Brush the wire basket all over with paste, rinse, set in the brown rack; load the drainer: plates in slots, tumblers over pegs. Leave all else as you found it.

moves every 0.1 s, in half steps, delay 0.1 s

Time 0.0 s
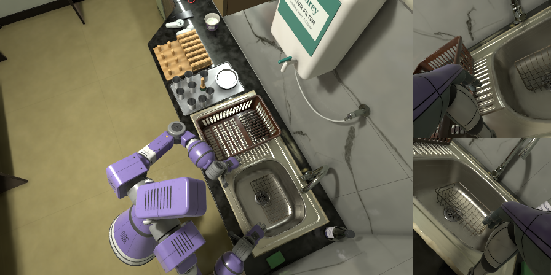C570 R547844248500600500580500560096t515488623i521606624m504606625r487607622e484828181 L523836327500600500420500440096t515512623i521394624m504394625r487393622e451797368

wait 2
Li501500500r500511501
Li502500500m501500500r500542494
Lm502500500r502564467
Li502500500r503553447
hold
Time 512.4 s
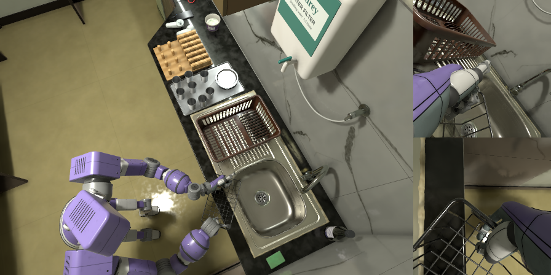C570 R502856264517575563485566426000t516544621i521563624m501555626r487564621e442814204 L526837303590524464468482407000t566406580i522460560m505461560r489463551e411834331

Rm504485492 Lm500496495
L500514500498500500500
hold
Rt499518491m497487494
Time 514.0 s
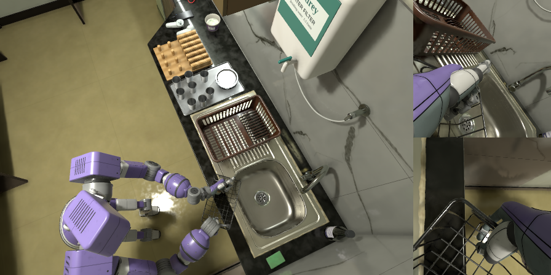C570 R502856264517576563485565426000t516544620i521563624m501555626r486564621e442814204 L527835301590524464468481407000t566406580i522461560m505461559r488463550e412834328

L503522512502500500500
L496512484496498499500
L490510465490498499500r500498498
Rt500518491m504483490 L488510449486498498500
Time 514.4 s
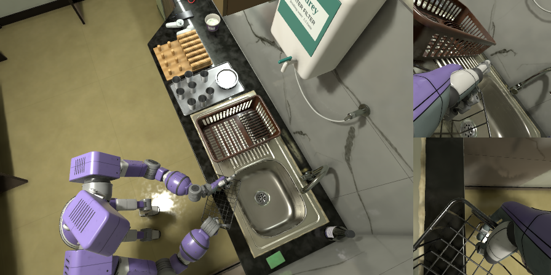C570 R502856264517576563485565426000t516544620i521563624m501555626r486564621e442814205 L526837299590524464468480407000t566406580i522461560m505461559r488463550e411835327

L489498459488496497500e499504474
L493488479
Rm501485492 L506480515502500498500
L514492549512504501500
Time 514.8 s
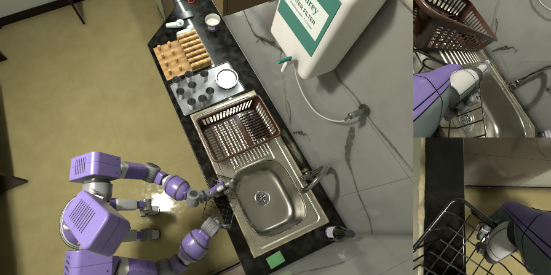C570 R502856264517576563485565426000t516544620i522563624m505555625r487564621e442814205 L526835296590523464469477408000t566406580i522461560m505461559r488463550e412835325

L515508553512504501500
L508522531
L500522496498500500500
L492510471494498499500
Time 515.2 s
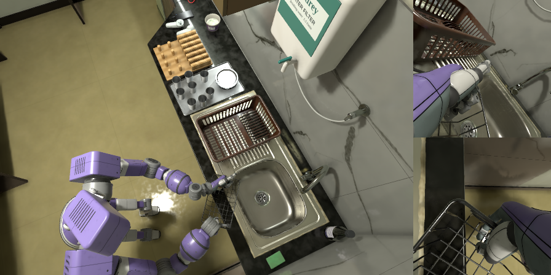C570 R502856264516576563485565426000t516544620i522563624m504555626r487564621e442814205 L528837302590525464467482407000t566406580i522461560m505461559r488463550e411834330

L486510455488496499500r500498497
L486508449486496498500
L490500467
L500488502498498498500m500496495
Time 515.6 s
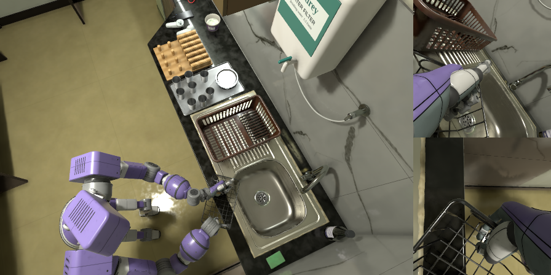C570 R502856264516576563485565426000t516544620i522563624m504555626r487564622e442814205 L525837294590523463469476408000t566406580i522461560m505461559r488464549e411836324

L510482533506500497500
L514496549510502499500
Rm501484491 L509514539510502501500
L504520514504500500500
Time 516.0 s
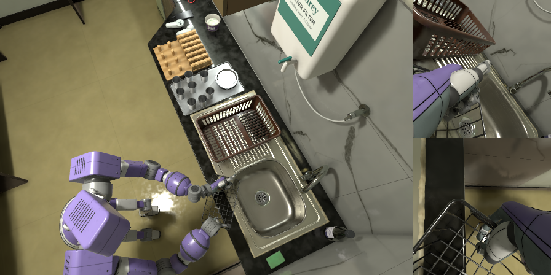C570 R502856264516576563485565426000t516544620i522563624m505555626r487564622e442814205 L527836302590525464468482407000t566406580i522461560m505461559r488464549e411834329

L496516484496500499500
Rm497487493 L489510461490498499500
L489510459488496499500e497506476
Le499504488
